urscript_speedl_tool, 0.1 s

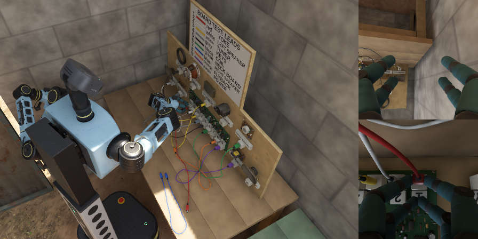R 32 1237 1203, 74 56 37, -45 1 89, 11, tips 19 -13 131, 19 14 130, -19 5 130, -19 -6 130. L -646 1132 1154, 57 67 48, -65 0 76, 65, tips 18 41 131, 19 -41 131, -19 -41 131, -19 41 131. Base. Camera 1318, 0 75 66, 100 0 0

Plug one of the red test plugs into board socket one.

speedl(in_tool([-0.016, 0.004, 0.038, 0.00, 0.00, 0.00]), a=5) # right
rq_move(255) # right
set_thumb([0.000, 0.000, 0.000]) # right
set_index([0.000, 0.000, 0.000]) # right
set_middle([0.000, 0.000, 0.000]) # right
set_ring([0.000, 0.000, 0.000]) # right
speedl(in_tool([0.000, 0.000, 0.000, 0.00, 0.00, 0.00]), a=5) # left
rq_move(105) # left
set_thumb([0.000, 0.000, 0.000]) # left
set_index([0.000, 0.000, 0.000]) # left
set_middle([0.000, 0.000, 0.000]) # left
set_ring([0.000, 0.000, 0.000]) # left
set_base([0.000, 0.000, 0.00])
